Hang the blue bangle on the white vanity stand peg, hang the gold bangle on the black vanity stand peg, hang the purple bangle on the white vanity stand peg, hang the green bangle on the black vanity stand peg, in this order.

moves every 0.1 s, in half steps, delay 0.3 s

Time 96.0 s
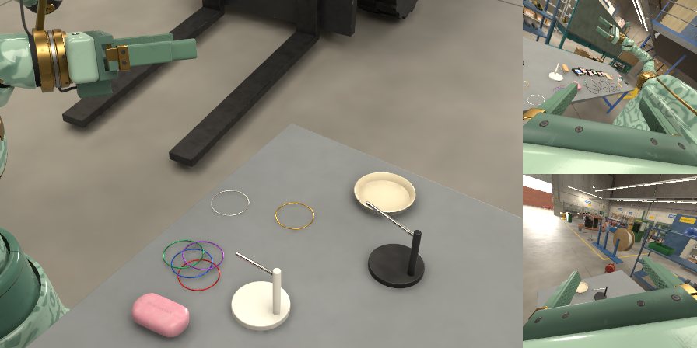C540 R475608442595506532531458415110e360603389 L429634553502507400408462495110e380681625

hold
R500506500e498492506 L500506500e496496516
R502520501e496490516 L502520501e490496539
R501536503e495498522 L502536501e489504549
R501544503e494510521 L501544503e490512546
R500540500e492514520 L500540500e493514538
R496524498e491508518 L496524498e495504533
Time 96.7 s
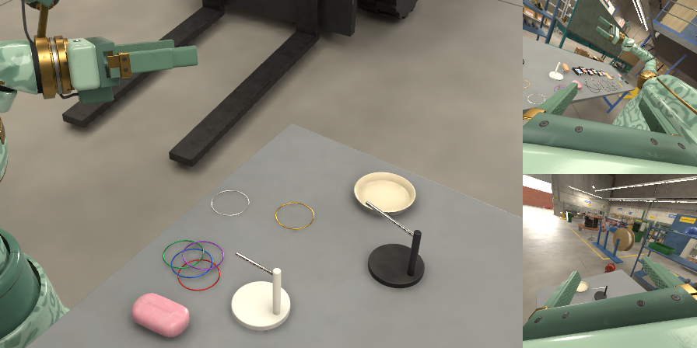C540 R475612442595506532531458415110e359602392 L430639553502507400408462495110e379681631

R494506498e493498512 Le495492522
Re496494505
hold
hold
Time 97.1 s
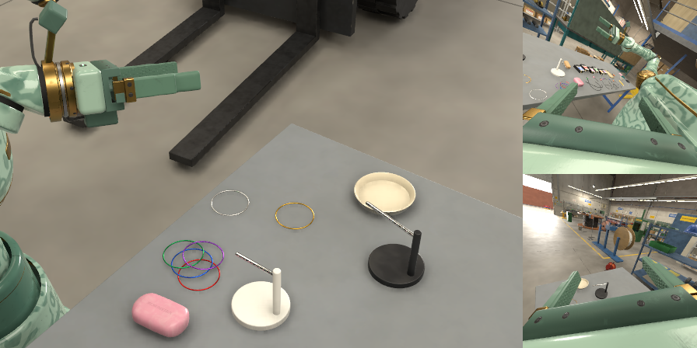C540 R475618442595506532531458415110e358604395 L429644553502507400408462495110e378682638

hold
R508500490511504500460
R520500478523510501460
R539508458542518504460
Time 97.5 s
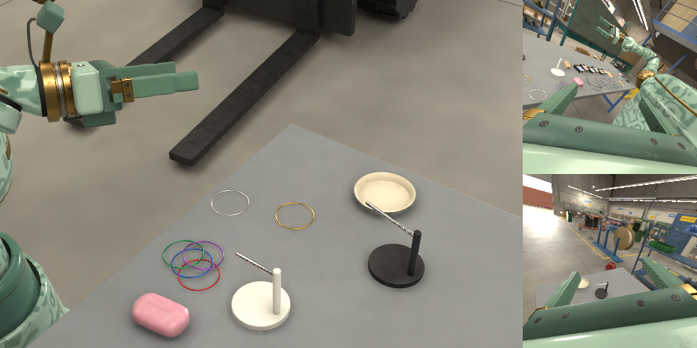C540 R475618442595506532531458415110e358603396 L429644553502507400408462495110e377682638

R556522441556526510460
R566542434568532515466
R566562434570536520500
R561582445567536525500
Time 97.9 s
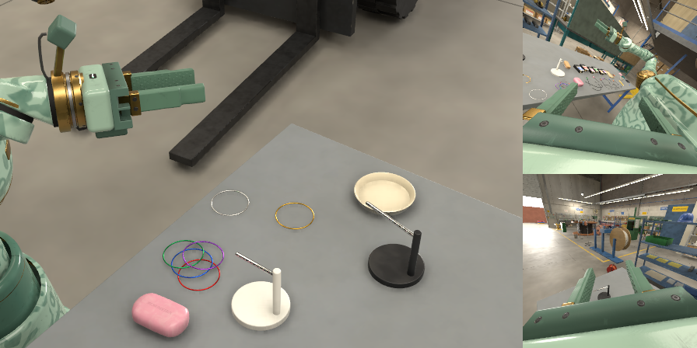C540 R481619436597502524524479405041e361606393 L429644553502507400408462495110e377682638

R555596460561534529500
R548608477556530533500
R541614491550528537500
R532616507544526540500
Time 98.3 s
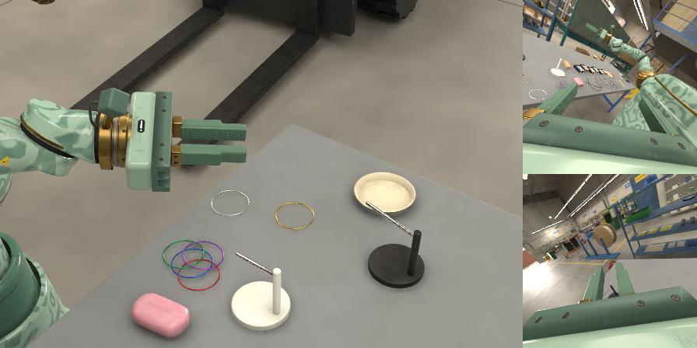C540 R494633423599511503500528404022e375614389 L429644553503507400408462495110e377682638

R522616520539524542500
R512616533533520541500
R505614545528516542500
R496610557527514545500
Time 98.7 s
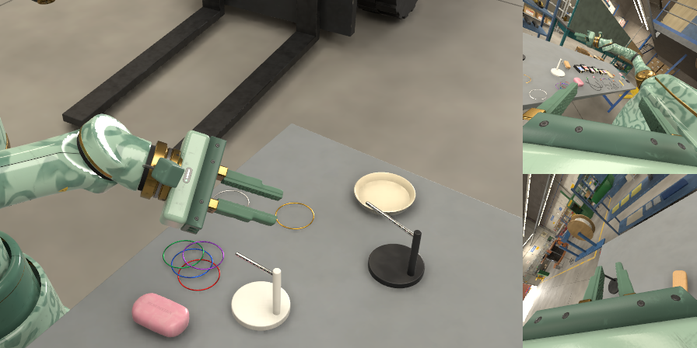C540 R503656423592538493472556422022e390622388 L429644553503507400408462495110e377682638

R489604565522512546500e564610535
R480596572518510546500
R473590577515506547500
R464584583513504548500
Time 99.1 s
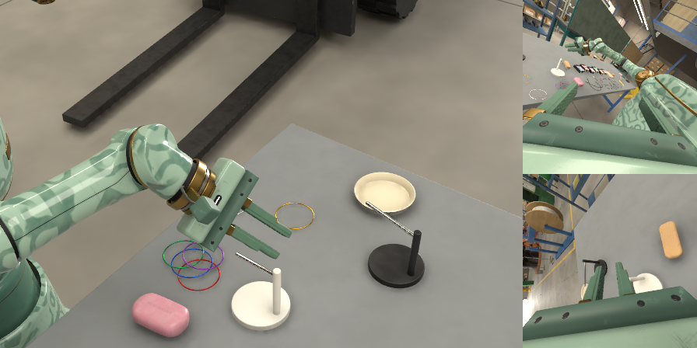C540 R503683434572569495443556440022e407650392 L429644553502507400408462495110e377682638

R457576584508502549500
R448566585504498549500
R440560588500496552500
R436548582497494550500
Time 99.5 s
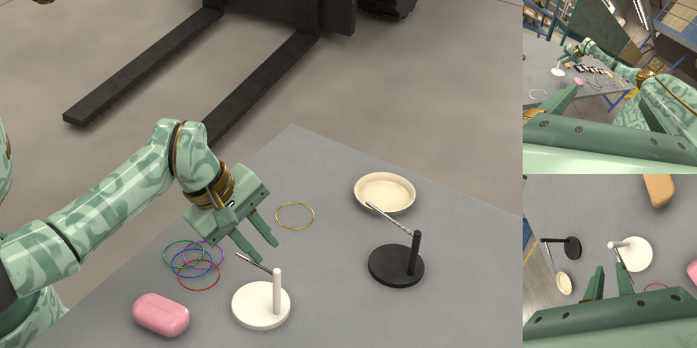C540 R498698449549587500426542447022e416661400 L429644553502507400408462495110e377682638

R438540572496492546500
R451532551496492535500
R466526531497494523500
R481518514498496510500
